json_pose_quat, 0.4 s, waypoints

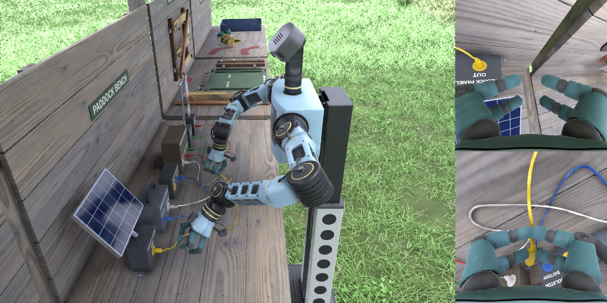R 367 -96 76, 20 8 -98, 45 88 16, 0, tips 19 -4 108, 19 6 108, -19 12 108, -19 -10 107. L 424 443 147, 62 35 -70, -32 93 18, 25, tips 19 20 109, 19 -21 109, -19 -20 109, -19 21 109. Base. Camera 214 1289 977, 6 -87 -49, -100 -4 -4
{"right": {"position": [0.367, -0.096, 0.076], "rotation": [0.086, 0.237, 0.966, 0.061], "gripper": 0.000, "thumb": [0.019, -0.004, 0.108], "index": [0.019, 0.006, 0.108], "middle": [-0.019, 0.012, 0.108], "ring": [-0.019, -0.010, 0.107]}, "left": {"position": [0.424, 0.443, 0.147], "rotation": [0.356, -0.119, 0.915, 0.146], "gripper": 0.025, "thumb": [0.019, 0.020, 0.109], "index": [0.019, -0.021, 0.109], "middle": [-0.019, -0.020, 0.109], "ring": [-0.019, 0.021, 0.109]}, "base": [0.000, 0.000, 0.000]}

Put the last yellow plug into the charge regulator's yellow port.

{"right": {"position": [0.441, -0.064, 0.050], "rotation": [0.008, 0.020, 1.000, 0.002], "thumb": [0.019, 0.011, 0.092], "index": [0.019, -0.016, 0.083], "middle": [-0.019, -0.010, 0.085], "ring": [-0.019, 0.011, 0.085]}, "left": {"position": [0.425, 0.444, 0.146], "ring": [-0.019, 0.020, 0.109]}}
